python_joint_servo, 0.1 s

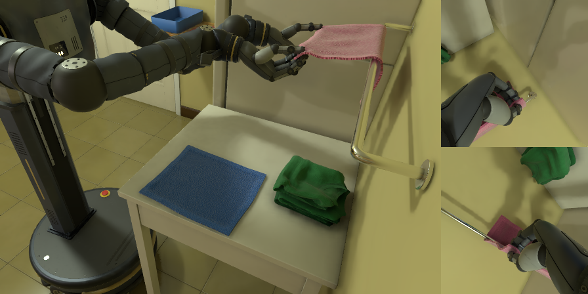R joints 86 8 -86 78 4 -66 -96, 749 38 1184, 86 7 51, 51 4 -86, 0, tips 16 42 123, 21 57 125, 4 55 124, -13 52 122, -28 54 109. L joints 53 13 -28 86 -20 -65 -136, 770 236 1182, 83 25 50, -48 -15 87, 0, tips 16 -42 122, 21 -58 125, 5 -57 125, -13 -52 122, -28 -54 110. Torso joints 685. Base. Camera 799 -635 1422, -25 75 -61, 94 34 4
right.servo_j([1.510, 0.132, -1.509, 1.355, 0.069, -1.148, -1.670])
right.gripper.move(0.000)
right.move_thumb(0.016, 0.042, 0.123)
right.move_index(0.021, 0.057, 0.125)
right.move_middle(0.004, 0.055, 0.124)
right.move_ring(-0.013, 0.052, 0.122)
right.move_little(-0.028, 0.054, 0.109)
left.servo_j([0.924, 0.229, -0.496, 1.506, -0.350, -1.126, -2.382])
left.gripper.move(0.000)
left.move_thumb(0.016, -0.042, 0.122)
left.move_index(0.021, -0.058, 0.125)
left.move_middle(0.005, -0.057, 0.125)
left.move_ring(-0.013, -0.052, 0.122)
left.move_little(-0.028, -0.054, 0.110)
torso.move(0.685)
base.move(0.000, 0.000, 0.000)

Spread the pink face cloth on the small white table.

right.servo_j([1.502, 0.112, -1.511, 1.281, 0.084, -1.095, -1.679])
right.move_thumb(0.017, 0.051, 0.119)
right.move_index(0.020, 0.049, 0.123)
right.move_middle(0.004, 0.054, 0.124)
left.servo_j([0.942, 0.215, -0.501, 1.429, -0.354, -1.085, -2.368])
left.move_thumb(0.017, -0.049, 0.120)
left.move_index(0.021, -0.050, 0.123)
left.move_middle(0.004, -0.054, 0.124)
left.move_little(-0.028, -0.055, 0.110)
base.move(-0.031, 0.000, 0.000)
